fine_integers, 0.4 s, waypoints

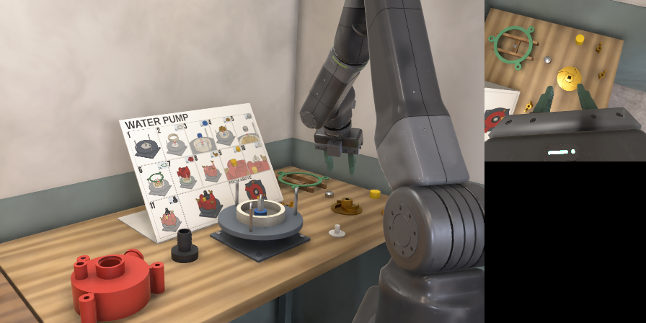R 335 -511 130, -1 -47 -88, -100 1 0, 47. Base. Camera 36 651 484, 43 -86 -28, -89 -46 1
33493,-51062,12968,19402,-19566,4771,4701,0,0,0

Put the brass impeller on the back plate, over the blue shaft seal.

32304,-53379,7588,18149,-20235,4885,4701,-4,0,0
